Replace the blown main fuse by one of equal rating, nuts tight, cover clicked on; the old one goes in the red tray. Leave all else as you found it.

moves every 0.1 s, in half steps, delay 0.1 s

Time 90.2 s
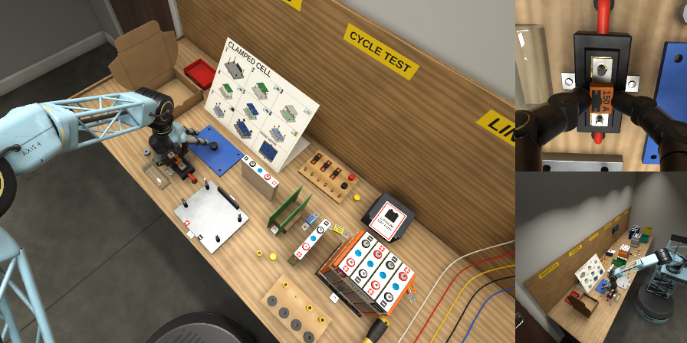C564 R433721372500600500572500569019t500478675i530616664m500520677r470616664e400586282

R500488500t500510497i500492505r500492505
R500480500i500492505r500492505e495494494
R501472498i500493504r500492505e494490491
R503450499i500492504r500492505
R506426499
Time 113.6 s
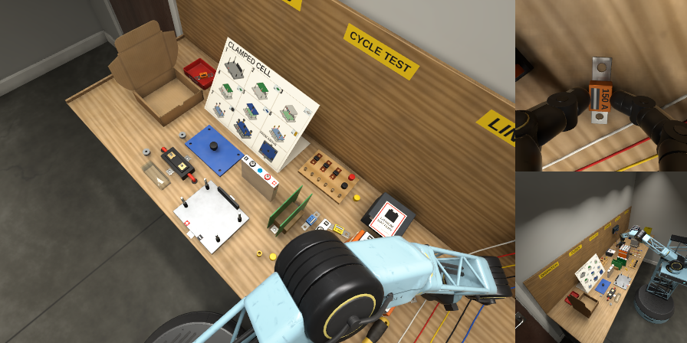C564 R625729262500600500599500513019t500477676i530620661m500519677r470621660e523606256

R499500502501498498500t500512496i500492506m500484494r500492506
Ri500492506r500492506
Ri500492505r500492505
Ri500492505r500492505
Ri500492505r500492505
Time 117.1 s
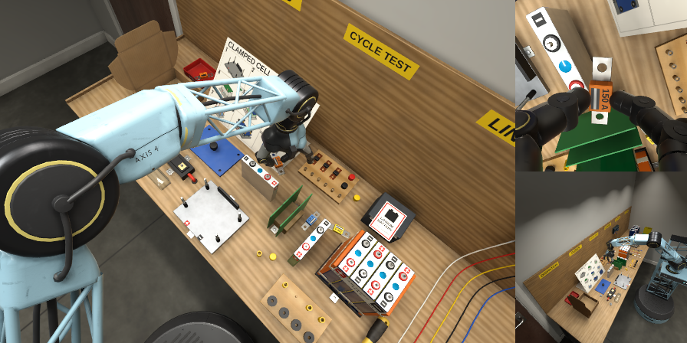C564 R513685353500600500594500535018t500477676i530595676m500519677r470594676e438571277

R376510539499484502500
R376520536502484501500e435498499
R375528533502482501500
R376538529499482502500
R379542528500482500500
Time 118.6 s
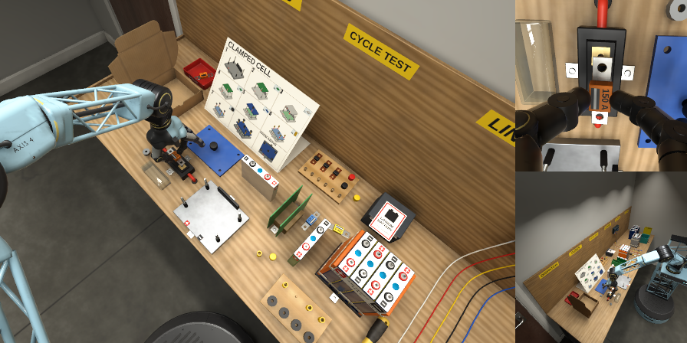C564 R433714372500600500572500569018t500477676i530595676m500519677r470594676e402580280

hold
R500498500
hold
R498502499
R498506499
R500510500
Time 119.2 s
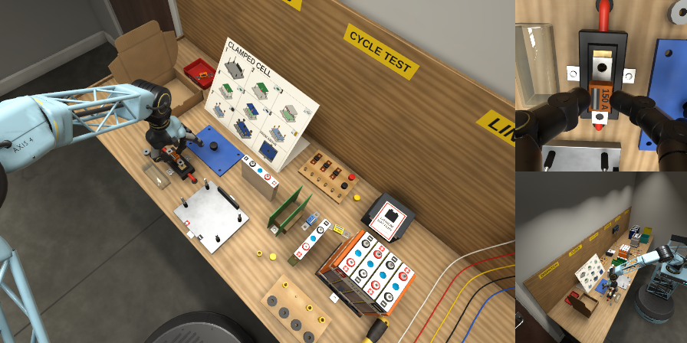C564 R433714372500600500572500569018t500477676i530595676m500519677r470594676e402580280

R500510500
R500510500
R500510500
R500510500
R500510500
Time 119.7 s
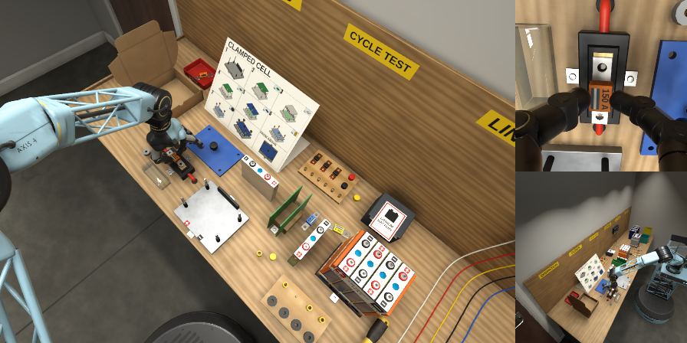C564 R433717372500600500572500569018t500477676i530595676m500519677r470594676e402582281

R500510500
R500510500
R500510500
R500510500
hold
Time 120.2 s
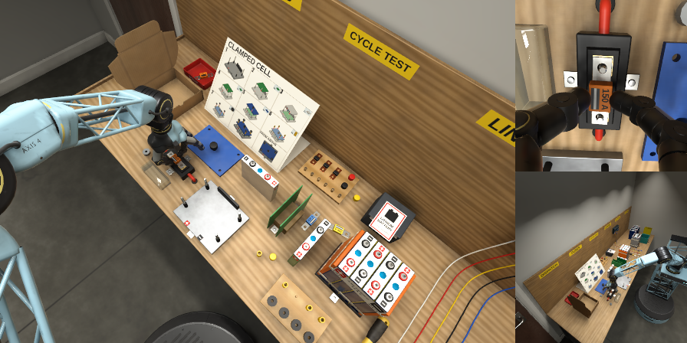C564 R433720372500600500572500569018t500477676i530595676m500519677r470594676e402583282

hold
hold
hold
Rt500506498m500492498
R500500500500502500500t500501500m500499500
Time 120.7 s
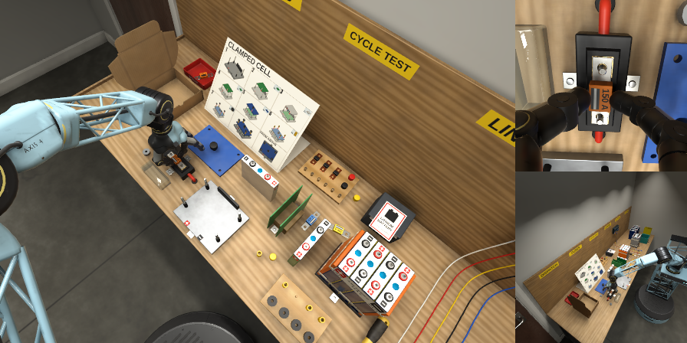C564 R433720372500600500572500569018t500477676i530595676m500519678r470594676e402583283

Rt500499500m500501500
Rt500499500
Rt500499500m500500499
Rt500498500m500500499
Rt500495500i500502499m500505500r500502499
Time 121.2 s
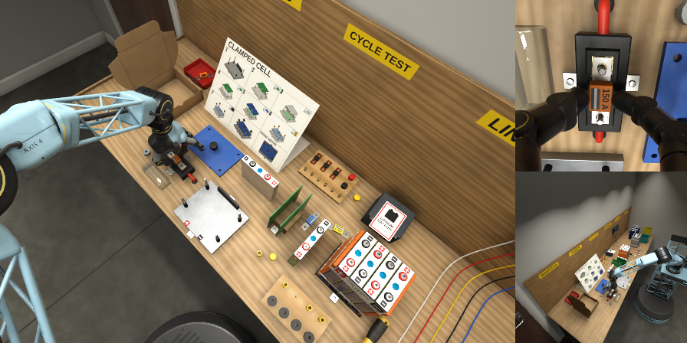C564 R433720372500600500573500569022t500475676i530595676m500521678r470594676e402584283

Rt500494500i500515492m500506500r500515492
Rt500496500i500519489r500520489
R500496500t500499500i500519488m500502500r500517490e493502500
R500482500t500498500i500516489m500502501r500514490
R496468499i500512491r500512491
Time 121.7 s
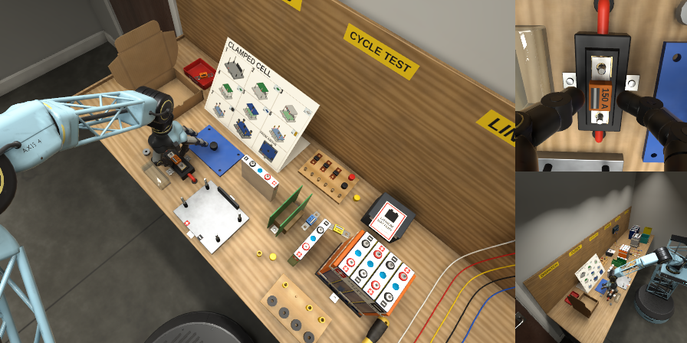C564 R433719372500600500573500569033t500471676i530616664m500527678r470614665e401583282

R485464504m500502500
R470470511i500503497r500506495
R446480521498502499500i500501499
R427486528i500501499
R409498534500504500500
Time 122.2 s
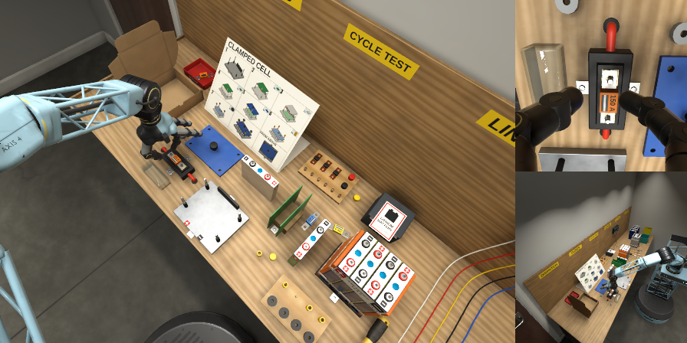C564 R422712376500600500573500568036t500469676i530624658m500529678r470624657e396583280

R403508538500504500500
R417522533
R439534526500502500500
R465538515
R484534506
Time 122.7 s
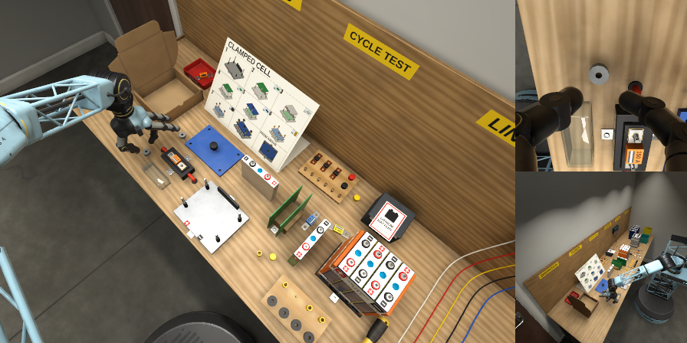C564 R403718384501600499575500566036t500469676i530624657m500529678r470624657e388593283

R497520501
hold
R500500500
hold
R500498500500498500500
R500488500500490500500
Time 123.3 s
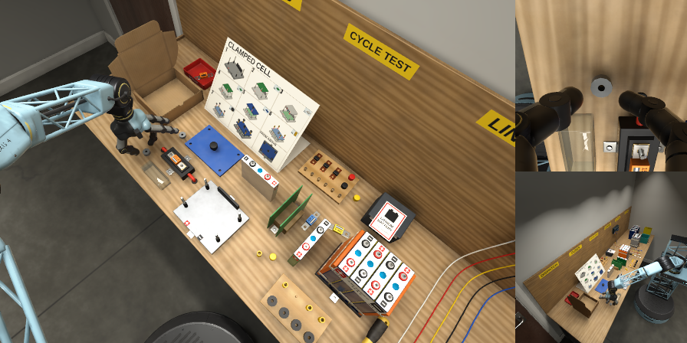C564 R402721384500600500575500566036t500469676i530624657m500529678r470624657e388594284

R500478500502480501500
R500480500502466501500
R501492498500454500500e513492499
R501508498500452500500e512500503
R500518500500458500500
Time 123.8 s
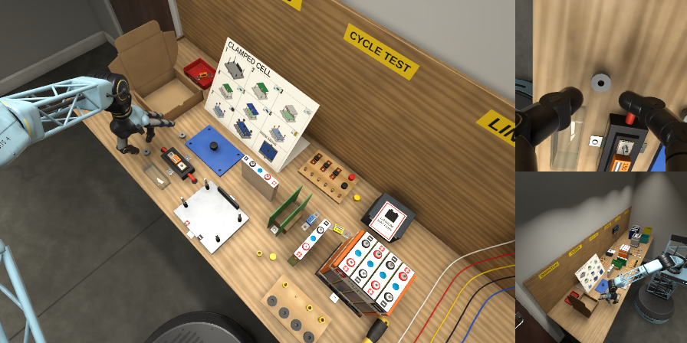C564 R402718384500600500553500585036t500469676i530624657m500529678r470624657e391591283

R503532499500470500500
R500546500500484500500
R500546500500494500500
R498534499
R500516500
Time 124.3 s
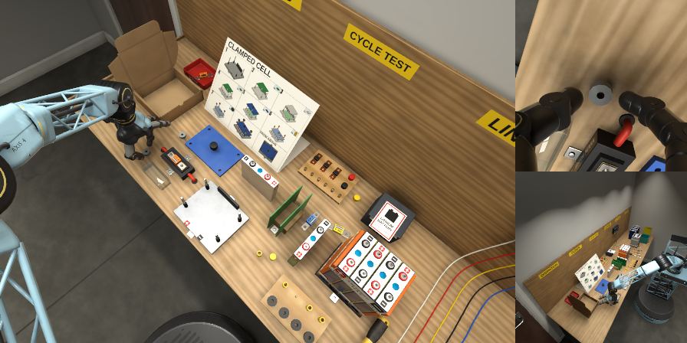C564 R402728384500600500535500594036t500469676i530624657m500529678r470624657e392596287

R500506500500500500500
hold
hold
Rt500502500m500499500
R500498500500498500500t500506500m500495500
Rm500492500
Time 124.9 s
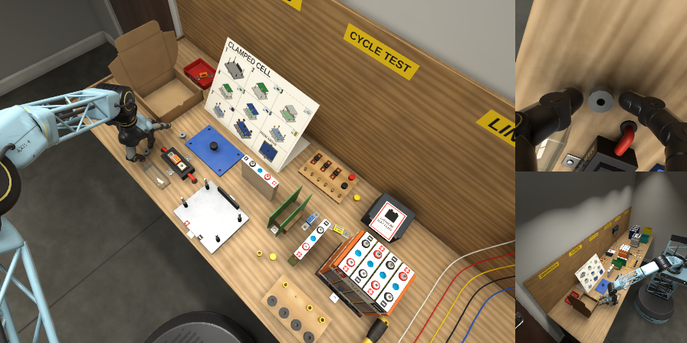C564 R402729384500600500535500594034t500471676i530624657m500528678r470624657e392596287

Rt500505500m500495500
Rt500505500m500495500
Rt500502499m500498499
Rt500507498i500497503m500491497r500497503
Rt500511496i500493506m500483494r500493506
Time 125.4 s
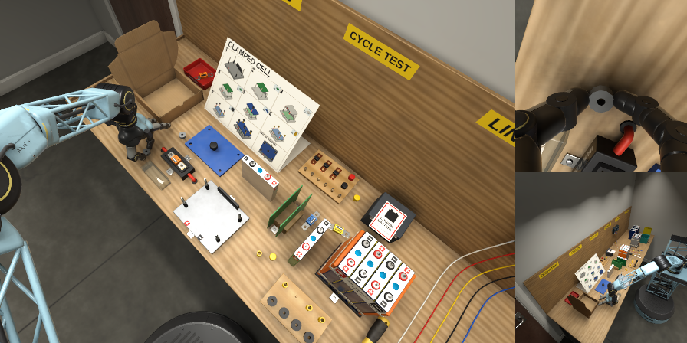C564 R402729384500600500534500594021t500477676i530623658m500521677r470623658e392596287

Rt500514495i500493506m500479492r500493506
Ri500492506r500492506
R500498500t500514495i500492506m500480492r500492506
R500484500i500492506r500492506
R503468499i500492505r500492505
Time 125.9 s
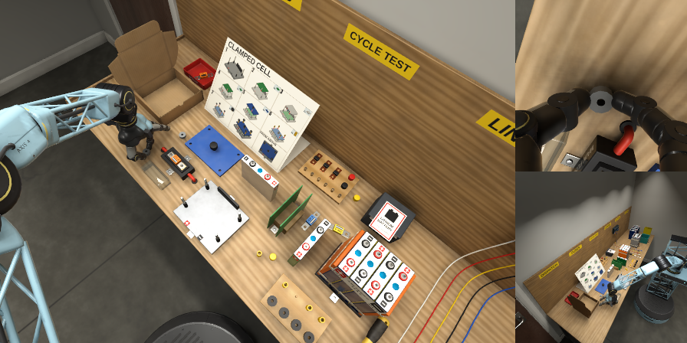C564 R402728384500600500534500594019t500478675i530613667m500520677r470613667e392596287

R507448497i500492505r500492505
R513436495500502500500i500493504r500492505
R527436492i500493504r500492505
R542446488500504500500i500494503r500492504
R562466484i500495503
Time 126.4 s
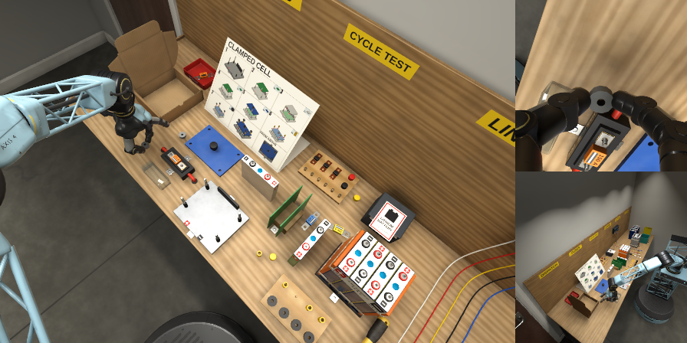C564 R408713382500600500536500593019t500478675i530602673m500520677r470601674e395586282

R574482481500506500500i500496502
R576498482499506502500i500496502r500496502
R570508483497506501500
R550518488
R527522492e503506507
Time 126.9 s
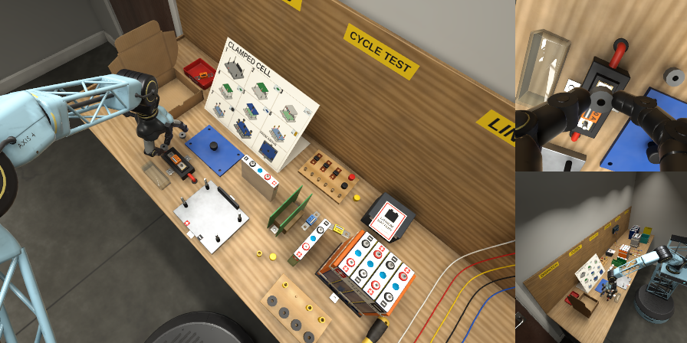C564 R427713377499600499540501592019t500478675i530597676m500520677r470595677e404582282

R509514497501500498500
hold
hold
R500500500
R498504499
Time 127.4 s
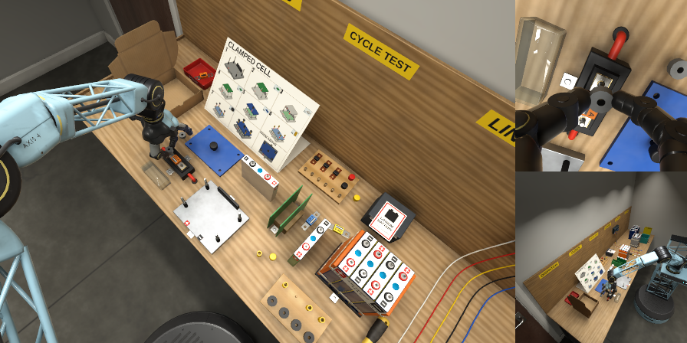C564 R428714377500600500540500592019t500478675i530597676m500520677r470594677e403583282

R498506499
R498508499
R500510500
R500510500
R500510500
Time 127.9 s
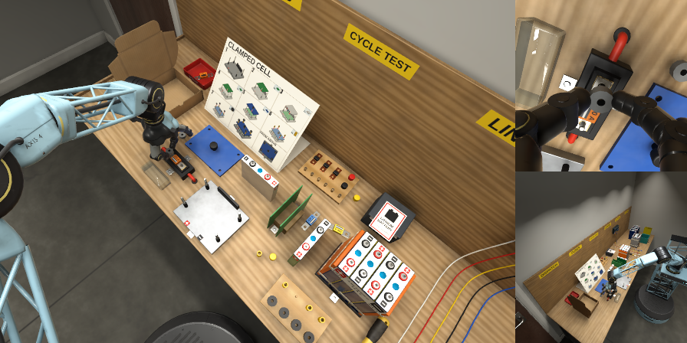C564 R427717377500600500540500592019t500478675i530597676m500520677r470594677e403584283

R500508500
R500508500
R500506500
hold
hold
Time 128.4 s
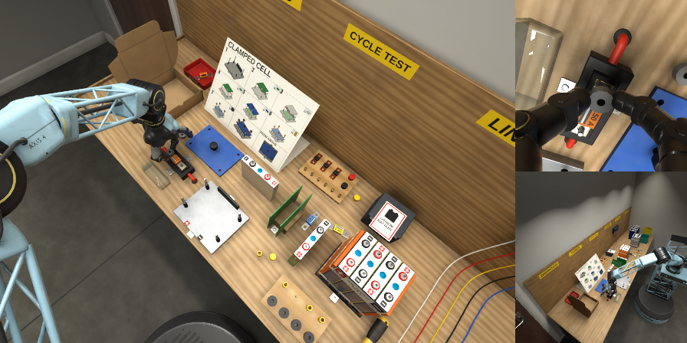C564 R427719377500600500540500592019t500478675i530597676m500520677r470594677e403585284

R501500498500536500500
R501500498500574500500
R500500500500588500500
R500500500500586500500
R500500500500586500500
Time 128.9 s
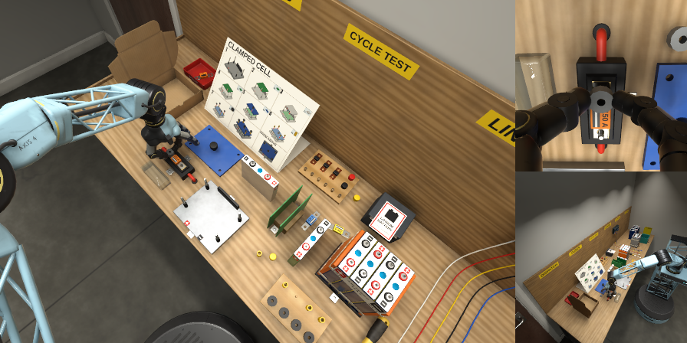C564 R427719377500600500584500554019t500478675i530597676m500520677r470594677e397588284

R499500497500580500500
R501500498498550499500
R500500500498518499500e486510500
R500500500500502500500
hold
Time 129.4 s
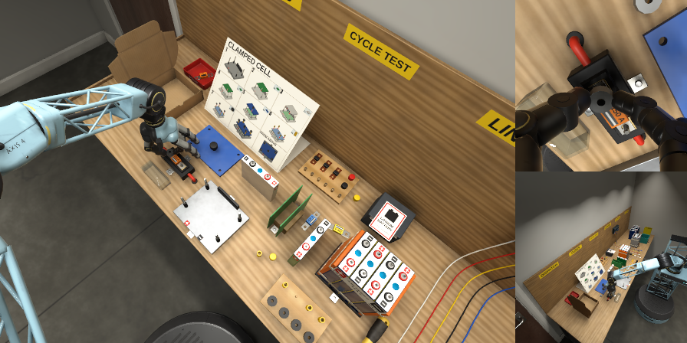C564 R427719377500600500598500517019t500478675i530597676m500520677r470594677e392591284

Rt500510497i500499500m500484495
R499500497500500500500t500503499m500495499
R499500497500502500500t500499500i500501500m500501500
Ri500501500
R500500500t500499500
R500494500500492500500t500499500m500500499
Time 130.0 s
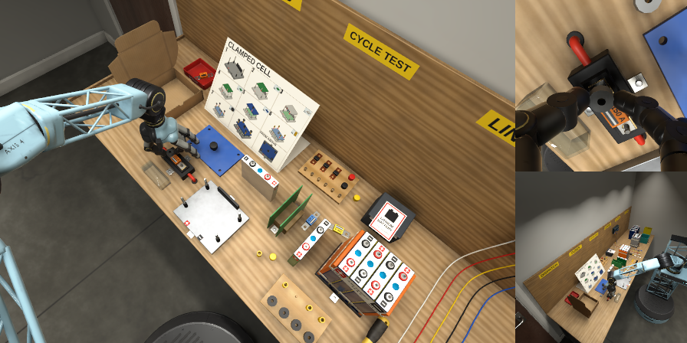C564 R427719377500600500599500517023t500476676i530597676m500522678r470594677e392590284

R500488500500480500500t500497500m500502500
R500486500500466500500t500496500m500503500
R500492500500452500500m500503500
R501496498500446500500i500511494r500513493
R500496500499446502500t500498500i500519488r500517491
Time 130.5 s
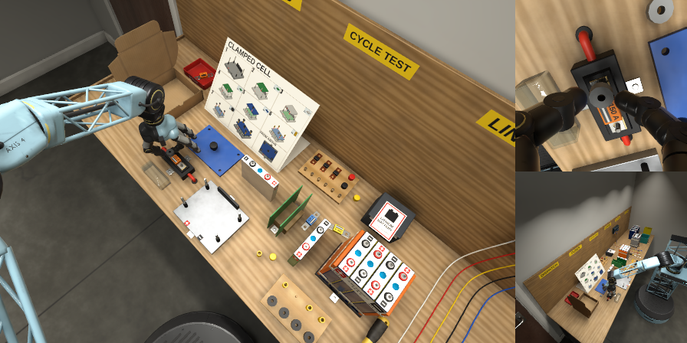C564 R427717377500600500589500545029t500473676i530597676m500525677r470595677e396587283

R502494501499454502500i500520487m500501500r500521487
R502496501500468500500i500515490m500501501r500516489
R500498500500484500500i500511491r500513490
Ri500507494r500509493
Ri500505496r500506495
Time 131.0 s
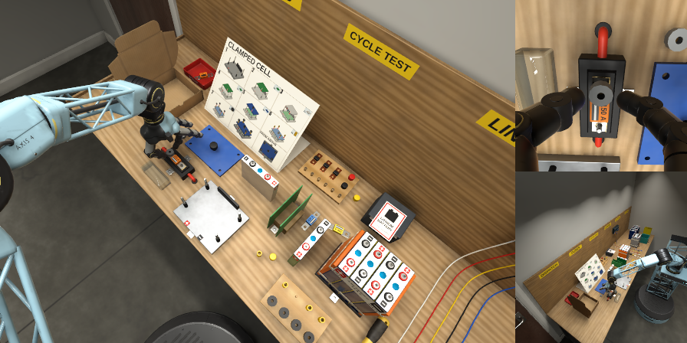C564 R428716377500600500572500570032t500471676i530622659m500527678r470622660e399585283

hold
R500500500i500501499
R507502507r500502498
R513504516
R508504520
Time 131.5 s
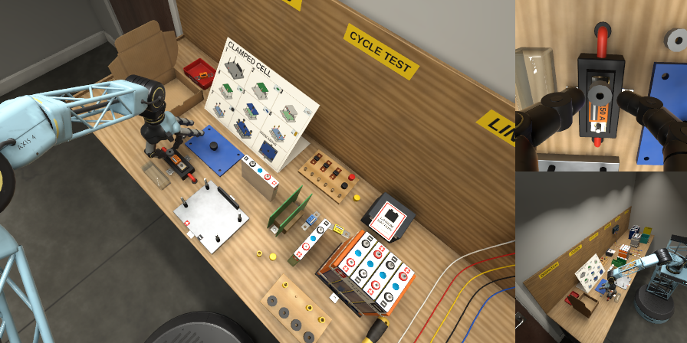C564 R429716378500600500572500569032t500471676i530624657m500527678r470623659e400587284

R497502522
R496504524
R503506524t500504500
R511504522503500499500
R518506520
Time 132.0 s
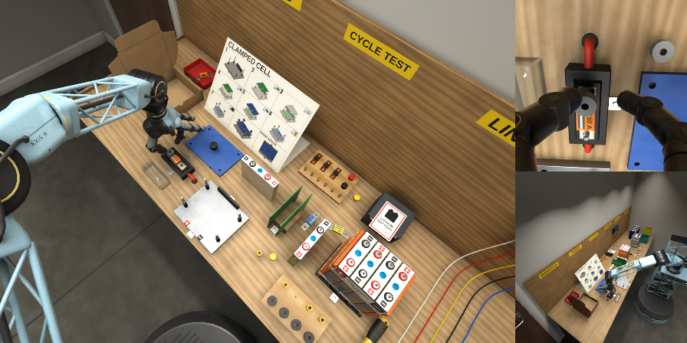C564 R429716384500600499572501570036t500468676i530624657m500527678r470623659e402591287

R523506516t500506499
R528506509t500507499
R535504505t500508498e510508507
R544502496e511504505
R540500481t500505499
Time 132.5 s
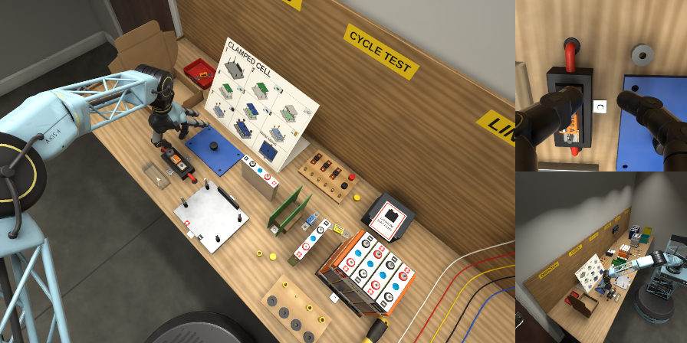C564 R434716388499600500572500569031t500473676i530624657m500527678r470623659e405593289

R521498476t500499500
R499500473t500497501
R490506472t500496501
R485504475
R483504476t500493502
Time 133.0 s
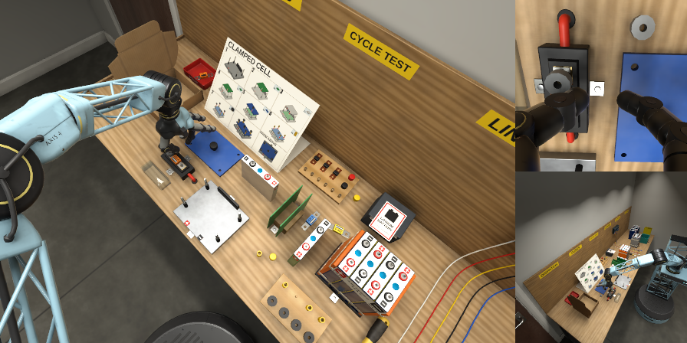C564 R438717381500600501572500569026t500477674i530624657m500527678r470623659e404588286

R476504481t500490503
R471504490t500488503
R468504500t500488503
R467506506t500487503
R468506515t500489503
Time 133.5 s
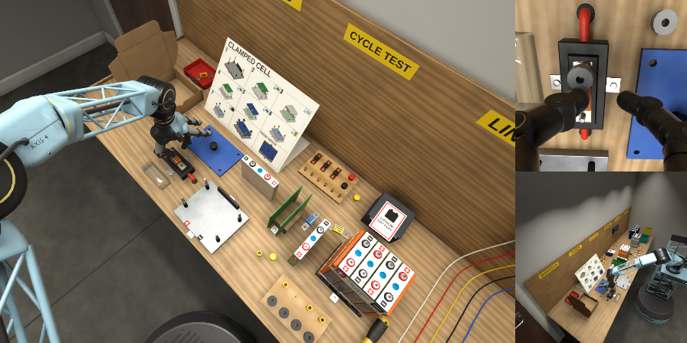C564 R432716378500600500571500570033t500470676i530624657m500527678r470623659e401586284

R478508519
R488506521t500497501
R496502524t500501500
R506500523t500503500
R511500522t500505499
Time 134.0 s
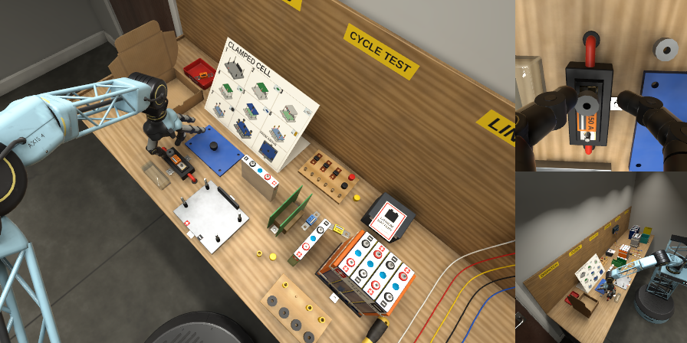C564 R429717383500600500572500570041t500462678i530624657m500527678r470623659e401591287

R516500519t500507499
R524500514t500510498
R532496510t500512497
R542494507t500514497
R547496496t500515496
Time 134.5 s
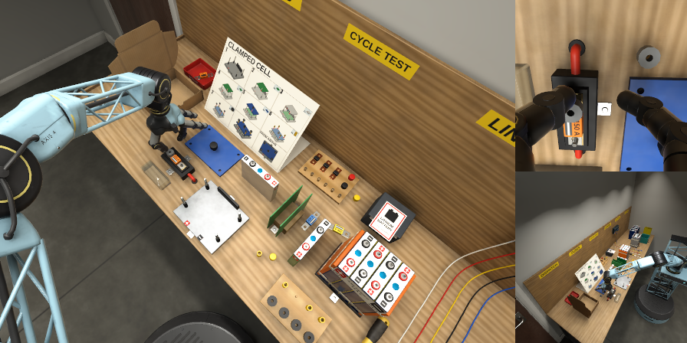C564 R431716388499600501572500569039t500464677i530624657m500527678r470623659e404593289

R547502481t500512497
R524500473t500505499
R498502472t500498501
R488504472t500495502
R485502475
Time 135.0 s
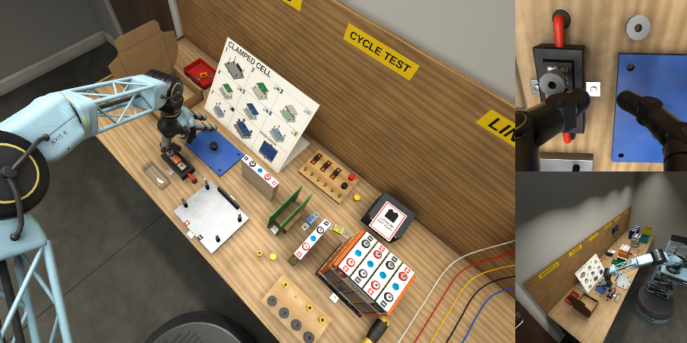C564 R438717382500600501572500569027t500476675i530624657m500527678r470623659e405589287

R483504479t500493502
R475504483t500491502
R471502490t500489503
R465502498t500488503
R462504506t500486503
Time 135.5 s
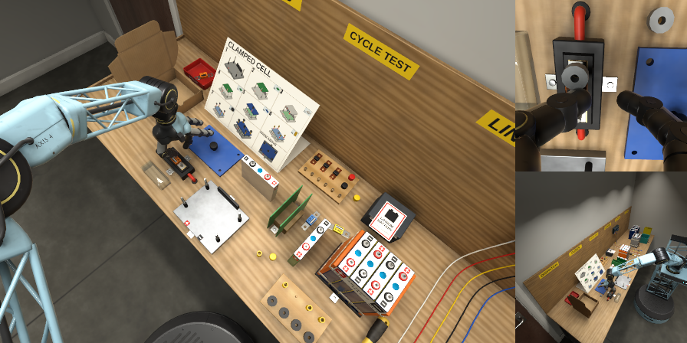C564 R435717378500600500572500570026t500477674i530624657m500527678r470623659e403586284

R465506515t500488503
R479508520t500491502e486522510
R488504518t500496501
R491494496t500499500
R495488475t500505499
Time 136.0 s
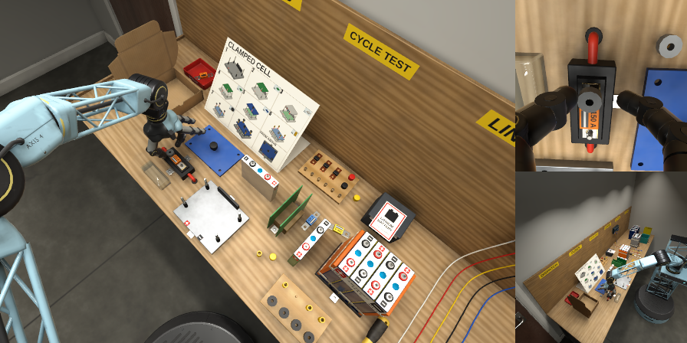C564 R428717381500600500572500570040t500463677i530624657m500527678r470623658e399588285

R497488476t500507499
Rt500507499
hold
R498502499
R498500499
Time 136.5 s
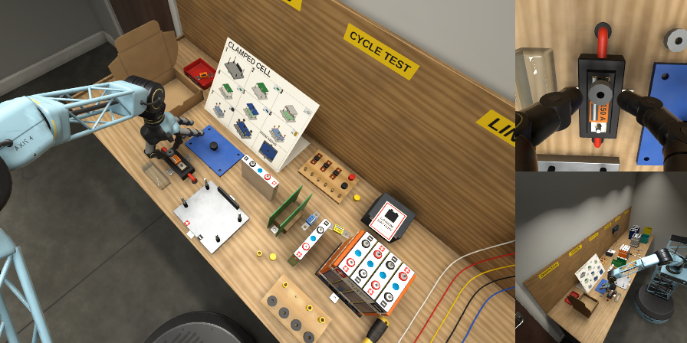C564 R428716377500600500572500570034t500470676i530624657m500527678r470623658e399585283

hold
R499502509
R494504523
R493506532
R498502535
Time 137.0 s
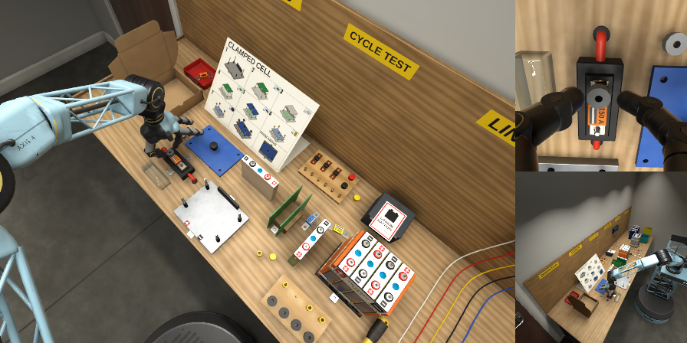C564 R427717381500600500572500570033t500470676i530624657m500527678r470623658e399589285

R510502528
R521506519
R528506512
R529502510500500500500
R534502507t500503499
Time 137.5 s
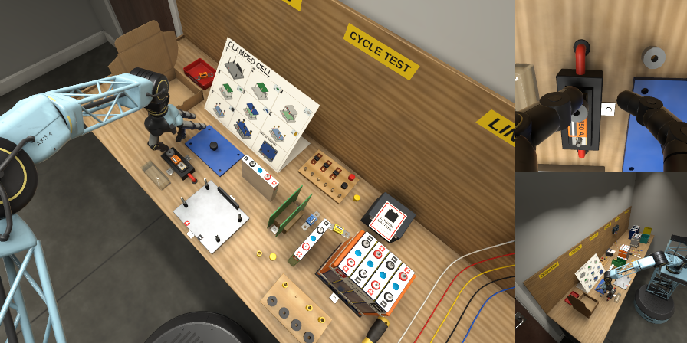C564 R430717386500600500572500569035t500468677i530624657m500527678r470623658e402593289

R540500501
R544498489t500504499
R538498473
R513500470t500499500
R492506470
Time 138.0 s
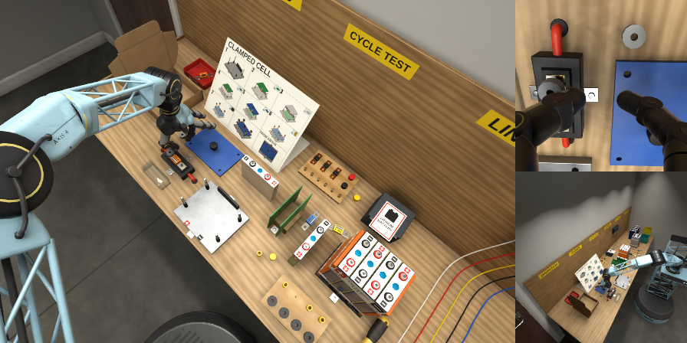C564 R439717385500600500572500569031t500472675i530624657m500527678r470623658e406591288

R484506474
R481504475
R476504479t500492503
R470502487t500490504
R468502497t500489504
